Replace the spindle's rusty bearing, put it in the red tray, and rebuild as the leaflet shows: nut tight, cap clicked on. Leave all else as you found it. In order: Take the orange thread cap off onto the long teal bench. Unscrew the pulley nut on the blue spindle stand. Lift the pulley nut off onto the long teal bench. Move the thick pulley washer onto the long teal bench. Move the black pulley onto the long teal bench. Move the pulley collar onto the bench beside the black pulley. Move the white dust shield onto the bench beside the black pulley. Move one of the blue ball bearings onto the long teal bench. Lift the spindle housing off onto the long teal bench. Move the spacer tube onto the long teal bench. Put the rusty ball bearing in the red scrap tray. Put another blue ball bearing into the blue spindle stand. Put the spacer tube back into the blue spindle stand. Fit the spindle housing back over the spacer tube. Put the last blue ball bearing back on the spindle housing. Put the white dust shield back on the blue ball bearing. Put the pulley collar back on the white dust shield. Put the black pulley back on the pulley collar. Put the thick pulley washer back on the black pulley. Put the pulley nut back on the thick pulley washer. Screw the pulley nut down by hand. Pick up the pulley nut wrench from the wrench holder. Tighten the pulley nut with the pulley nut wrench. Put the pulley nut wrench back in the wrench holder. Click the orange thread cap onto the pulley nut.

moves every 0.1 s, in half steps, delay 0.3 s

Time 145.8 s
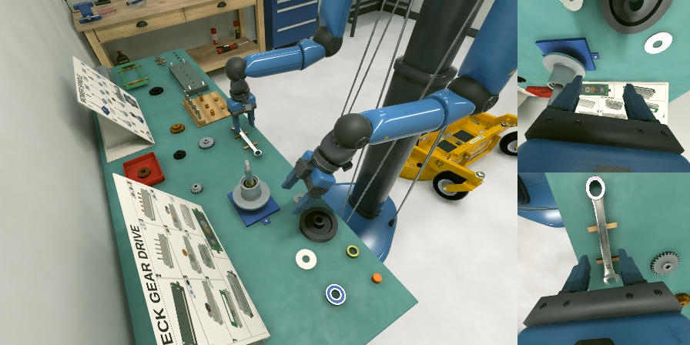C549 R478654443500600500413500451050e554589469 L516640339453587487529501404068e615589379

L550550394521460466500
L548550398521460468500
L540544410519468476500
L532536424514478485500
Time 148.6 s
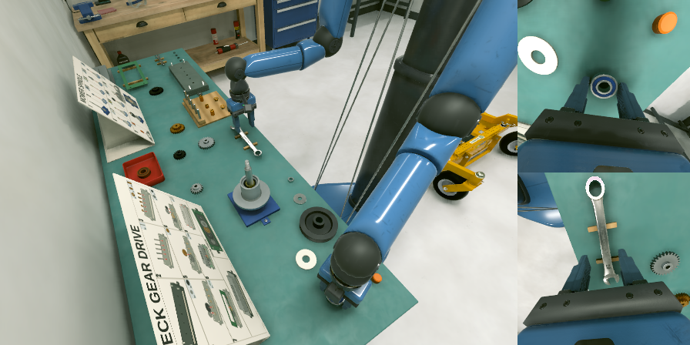C549 R478654443500600500413500450050e554589469 L536668295500600500573500432046e587581350

L500500500500500500490
hold
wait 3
L500490500
L498478503
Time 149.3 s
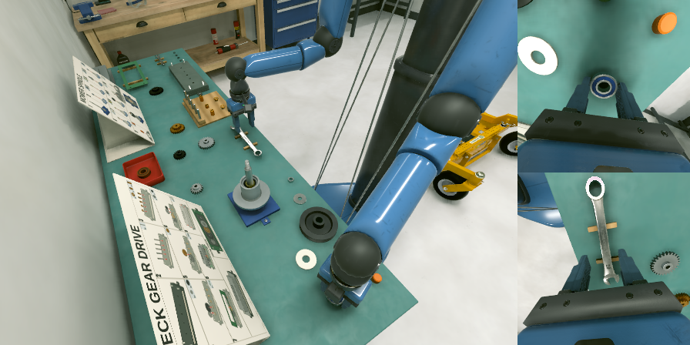C549 R478654443500600500413500450050e554589469 L536668295500600500573500432046e588581350

L488454516500504500500
L476430532500510500500
L465416551500518500500
L455414566500522500500
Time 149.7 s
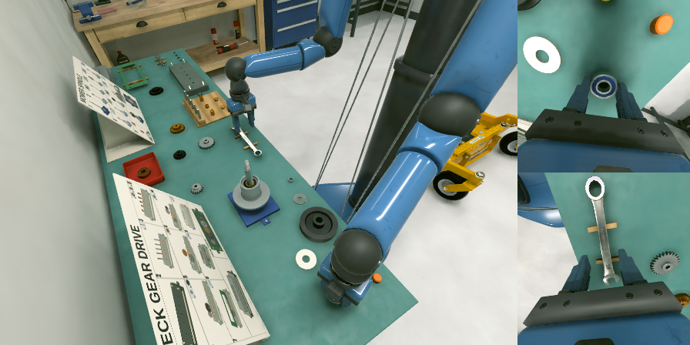C549 R478654443500600500413500450050e554589469 L535663297500600500572500431046e589582352

L448416571500524500500
R500500500 L444418574503526499500
L445420576503526499500
L443424580500526500500
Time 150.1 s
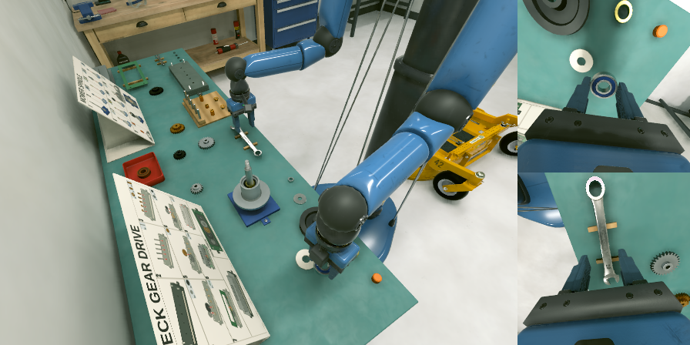C549 R478654444500600500413500451050e554589469 L526644310500600499561499421046e590584359

L440426580500526500500
L439428582503526499500
L437434586503526499500
L436438587500526500500
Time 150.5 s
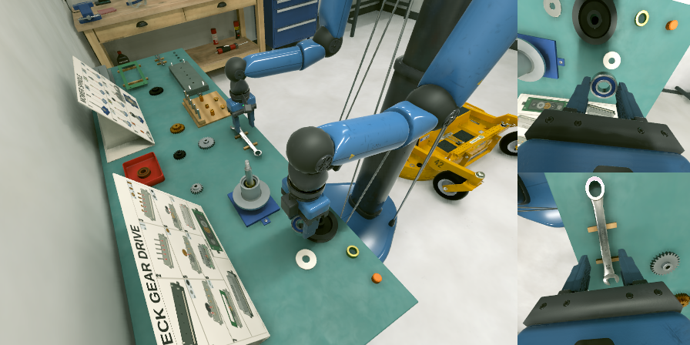C549 R478654443500600500413500450050e554589469 L514627327500600499544499410046e584583363

L432444590499526506500
L431452591499526509500
L436470590501524503500
L443492583501520494500
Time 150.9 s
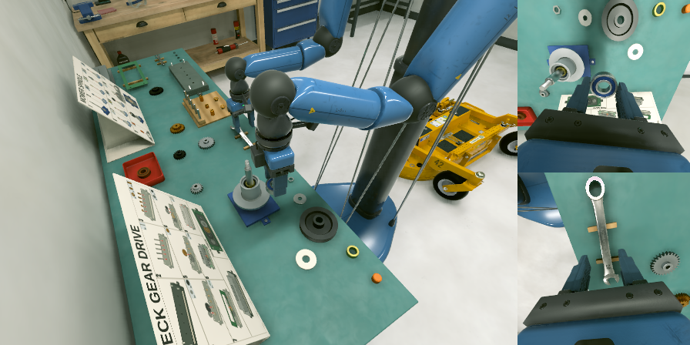C549 R478654443500600500413500450050e554589469 L499614347498600499525499403046e574580367

L456524562501514494500
L471550541501508498500
L486564520502504501500
L497562505
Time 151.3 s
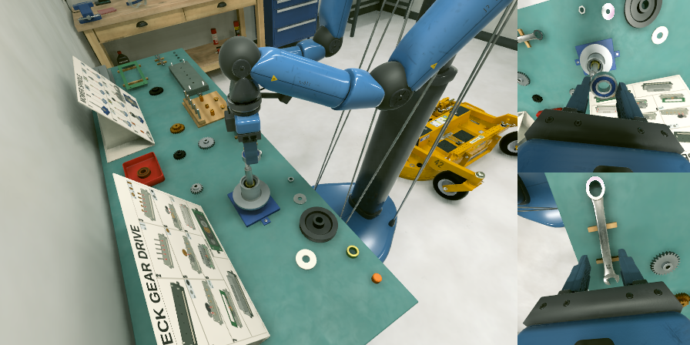C549 R478654444500600500413500451050e554589469 L487612364500600499510499401046e564574372

L503546499
L504528498
L501514498
L500508500
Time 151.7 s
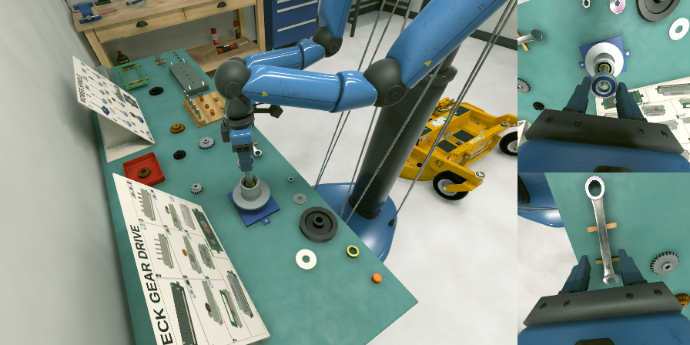C549 R478654443500600500413500450050e554589469 L485625367500600500508500400046e564575374

hold
hold
hold
L500508500
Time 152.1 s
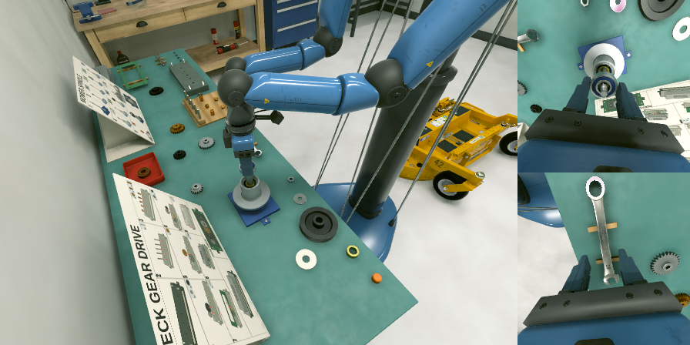C549 R478654443500600500413500450050e554589469 L485627367500600500508500400046e565575374

L500520500
L500542500
L500558500
L500546500
L500526500500506500500
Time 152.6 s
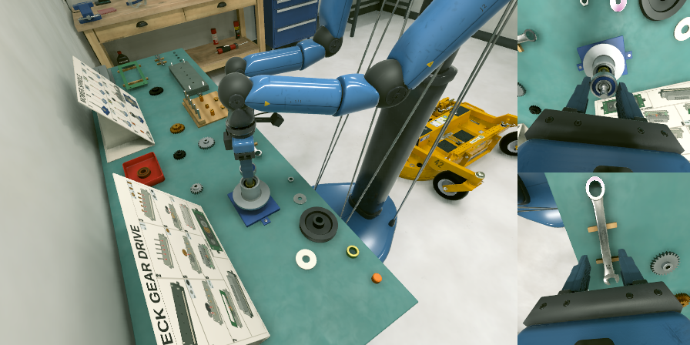C549 R478654443500600500413500450050e554589469 L485631367500600500508500400046e565575374

L500514500500530500500
L500508500500556500500
L500506500499574502500
L500504500499586502500
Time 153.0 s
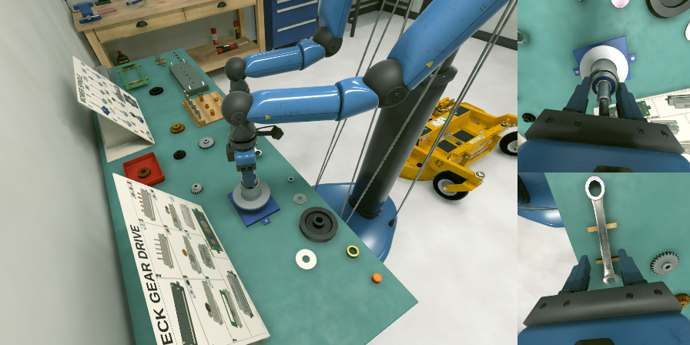C549 R478654443500600500413500450050e554589469 L485640367500600500503500400046e565575374

L499502502500590500500
L500502500498586499500
L500502500500570500500
L500502500500552500500
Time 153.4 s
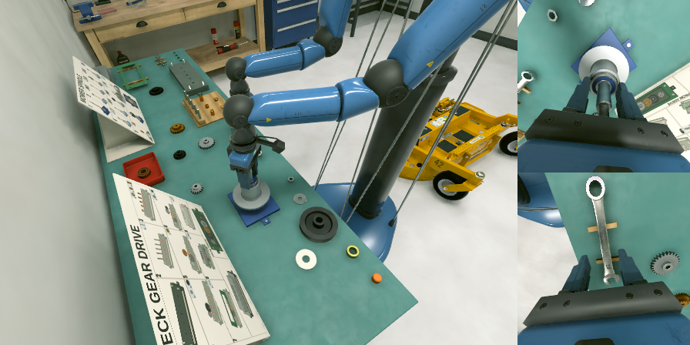C549 R478654443500600500413500451050e554589469 L485641367500600500447500415046e565575374

L500502500500528500500
hold
hold
L500502500500500500517
